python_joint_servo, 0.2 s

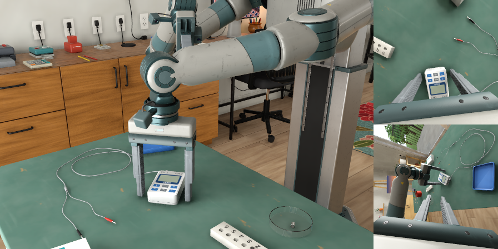R joints 55 20 -48 116 50 -74 106, 635 78 214, 45 68 -58, -32 -48 -82, 32. L joints 81 15 -88 37 -95 82 -117, 814 228 18, 0 0 -100, 66 -75 0, 92. Torso joints 681. Camera 1186 802 444, -56 -74 -37, -80 60 -1
right.servo_j([0.955, 0.343, -0.842, 2.026, 0.881, -1.292, 1.850])
right.gripper.move(0.032)
left.servo_j([1.406, 0.268, -1.536, 0.646, -1.664, 1.432, -2.036])
left.gripper.move(0.092)
torso.move(0.681)

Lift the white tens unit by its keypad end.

left.servo_j([1.405, 0.265, -1.536, 0.640, -1.663, 1.432, -2.041])
left.gripper.move(0.055)
